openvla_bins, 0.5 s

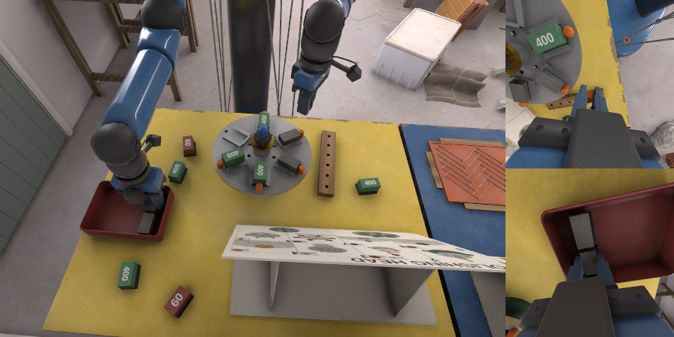R -243 79 683, -2 55 84, -100 -8 4, 26. L 135 -159 726, -1 55 84, 56 -69 46, 14. Base. Camera 645, 1 -55 -84

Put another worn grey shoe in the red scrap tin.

128 126 125 128 128 128 98 128 128 128 128 128 128 0 128 128 128
